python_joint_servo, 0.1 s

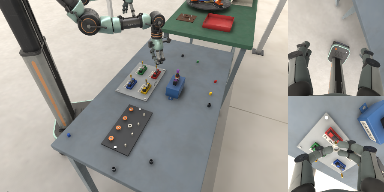R joints 29 1 63 -4 -91 76, 578 -269 918, 2 -8 -100, 23 -97 9, 9, tips 0 -15 129, 12 12 131, -12 11 131. L joints 19 4 93 4 -111 109, 509 258 994, 0 0 -100, 31 -95 0, 126, tips 0 75 145, 12 -74 147, -12 -74 147. Torso joints 885. Base. Camera 330 -1106 1512, 15 70 -70, 98 -21 0
right.servo_j([0.514, 0.024, 1.099, -0.063, -1.589, 1.327])
right.gripper.move(0.009)
right.move_thumb(0.000, -0.015, 0.129)
right.move_index(0.012, 0.012, 0.131)
right.move_middle(-0.012, 0.011, 0.131)
left.servo_j([0.326, 0.062, 1.625, 0.063, -1.945, 1.894])
left.gripper.move(0.126)
left.move_thumb(0.000, 0.075, 0.145)
left.move_index(0.012, -0.074, 0.147)
left.move_middle(-0.012, -0.074, 0.147)
torso.move(0.885)
base.move(0.000, 0.000, 0.000)

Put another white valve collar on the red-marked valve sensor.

right.servo_j([0.504, 0.024, 1.106, -0.061, -1.572, 1.329])
right.gripper.move(0.000)
right.move_thumb(0.000, -0.013, 0.127)
right.move_index(0.012, 0.008, 0.130)
right.move_middle(-0.012, 0.008, 0.130)
